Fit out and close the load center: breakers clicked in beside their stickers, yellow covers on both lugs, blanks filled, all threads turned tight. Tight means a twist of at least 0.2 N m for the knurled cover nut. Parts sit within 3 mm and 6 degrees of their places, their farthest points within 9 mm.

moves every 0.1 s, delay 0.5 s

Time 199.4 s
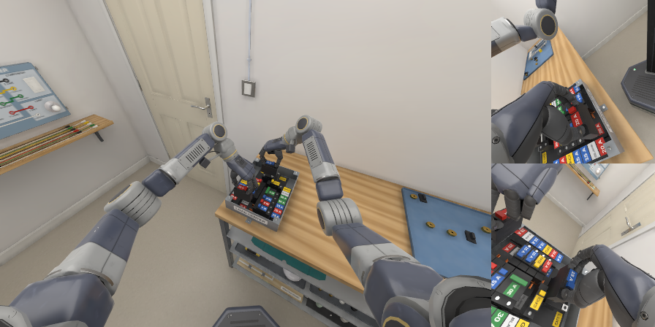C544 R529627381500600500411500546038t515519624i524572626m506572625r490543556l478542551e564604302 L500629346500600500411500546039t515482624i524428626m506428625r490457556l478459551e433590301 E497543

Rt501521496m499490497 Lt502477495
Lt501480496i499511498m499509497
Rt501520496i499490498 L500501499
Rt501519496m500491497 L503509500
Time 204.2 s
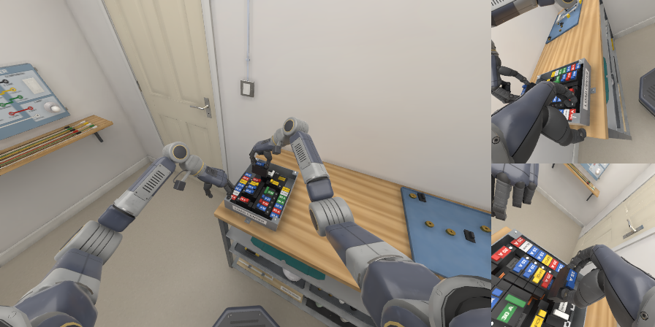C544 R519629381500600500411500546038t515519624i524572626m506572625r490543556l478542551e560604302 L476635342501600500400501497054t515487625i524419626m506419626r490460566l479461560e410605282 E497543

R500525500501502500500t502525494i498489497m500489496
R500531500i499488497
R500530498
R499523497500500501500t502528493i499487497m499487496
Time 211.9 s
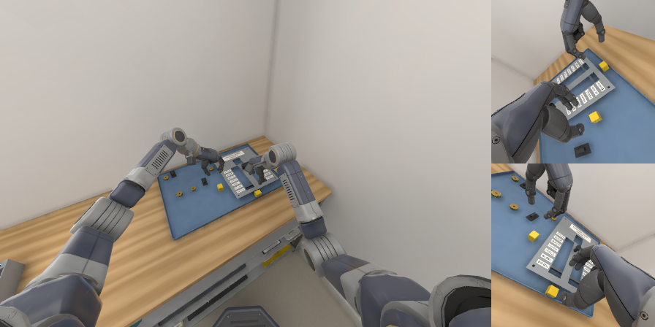C544 R512635367499600500452500588053t515513624i524581625m506580625r490540566l479539560e554623284 L465635375500600500412500452035t515478625i524428626m506428625r490460566l479461560e415595292 E497543

hold
hold
hold
hold
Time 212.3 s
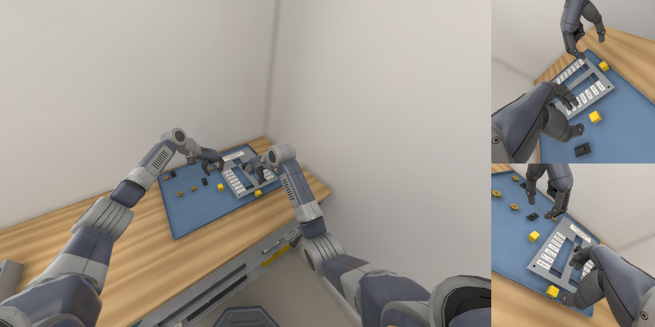C544 R514635367500600500452500588053t515513624i524581625m506580625r490540566l479539560e557623285 L466636376501600500412501452035t515478625i524428626m506428625r490460566l479461560e418595294 E497543

R502509499t500502500i500498500m500499500
R505520499t500505500i500495500m500495500
R507532498500501500500
R507540497t500505500i500495500m500495500
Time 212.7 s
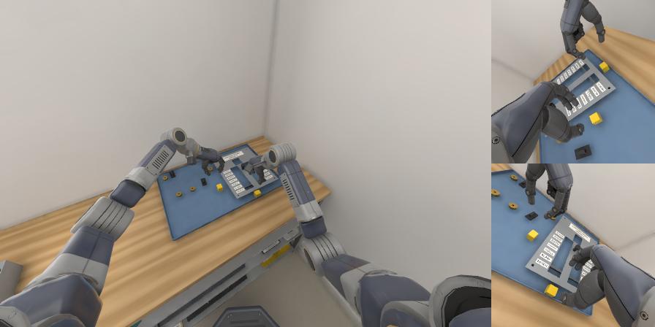C544 R513635367500600500452500588053t515513624i524581625m506580625r490540566l479539560e556623285 L466636375500600500412500452035t515478625i524428626m506428625r490460566l479461560e417595293 E497543

R506541497500501500500t500504500i500496500m500496500
R505537498t500504500i500496500m500496500
R504528499t499500500i500500501m500500501
R502517499t500512498i499494500m500494499r500500499l500500499
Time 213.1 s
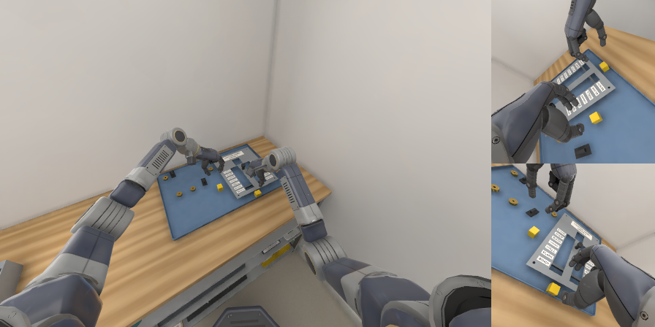C544 R515644367500600500452500588046t515516624i524577625m506577625r490540566l479539560e557626281 L466636375500600500412500452035t515478625i524428626m506428625r490460566l479461560e417595293 E497543

R500507499t500502500i500499500m500499500r500500501l501500500
R500502499t501516497i499491498m500492498r500500499l500501499
Rt500496501i500501500m500502501r500500501l500500501
hold
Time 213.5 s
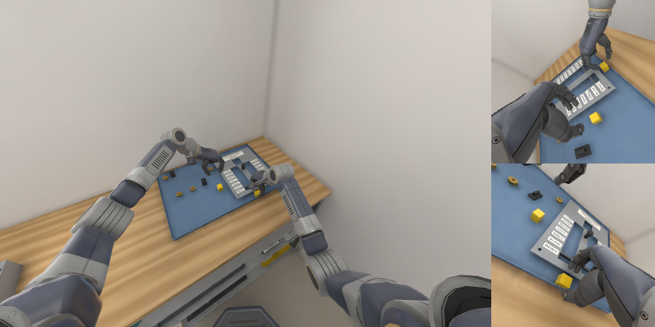C544 R517660367500600500453500588038t515520624i524573625m506573625r490540566l479539560e557630275 L466636376500600500412500452035t515478625i524428626m506428625r490460566l479461560e417595293 E497543

Rm500504501
hold
Ri501502500
R501498500
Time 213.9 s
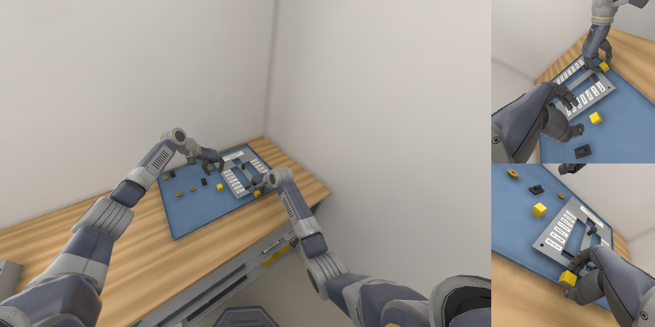C544 R517662367500600500453500588022t516530623i523567625m506568624r490540565l479539559e557630274 L466636376500600500412500452035t515478625i524428626m506428625r490460566l479461560e417595293 E497543

Ri501502500
hold
hold
Rt500506500i499492500m500495500 L505499499
Ri499489500 L509499499500501500500
